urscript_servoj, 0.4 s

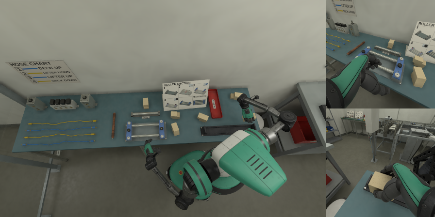R joints 73 92 -96 107 86 -115 -130, 183 -524 186, -22 -49 -84, -93 37 2, 44, tips 15 18 124, 21 77 125, 4 77 125, -13 77 122, -28 76 109. L joints -24 14 34 133 56 -74 19, 351 307 192, 18 -58 -79, -95 -31 1, 76, tips 15 -1 125, 21 -92 126, 4 -93 125, -12 -93 122, -28 -94 107. Torso joints 408. Base. Camera 75 391 1511, 36 -20 -91, -47 -88 1
servoj([1.2715, 1.5986, -1.6835, 1.8679, 1.5082, -2.0132, -2.2739]) # right
rq_move(138) # right
set_thumb([0.015, 0.018, 0.124]) # right
set_index([0.021, 0.077, 0.125]) # right
set_middle([0.004, 0.077, 0.125]) # right
set_ring([-0.013, 0.077, 0.122]) # right
set_little([-0.028, 0.076, 0.109]) # right
servoj([-0.4147, 0.2429, 0.5870, 2.3126, 0.9710, -1.2833, 0.3251]) # left
rq_move(52) # left
set_thumb([0.015, -0.001, 0.125]) # left
set_index([0.021, -0.092, 0.126]) # left
set_middle([0.004, -0.093, 0.125]) # left
set_ring([-0.012, -0.093, 0.122]) # left
set_little([-0.028, -0.094, 0.107]) # left
set_torso([0.408])
set_base([0.000, 0.000, 0.0000])

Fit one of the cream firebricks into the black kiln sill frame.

servoj([1.1927, 1.6940, -1.7388, 1.9709, 1.4544, -1.8839, -2.2497]) # right
rq_move(177) # right
set_thumb([0.016, 0.049, 0.115]) # right
set_index([0.021, 0.060, 0.122]) # right
set_middle([0.005, 0.069, 0.124]) # right
set_ring([-0.013, 0.073, 0.121]) # right
set_little([-0.028, 0.075, 0.109]) # right
servoj([-0.4166, 0.2417, 0.5878, 2.3153, 0.9709, -1.2830, 0.3249]) # left
set_thumb([0.015, -0.002, 0.125]) # left
set_index([0.021, -0.093, 0.126]) # left
set_little([-0.028, -0.094, 0.108]) # left
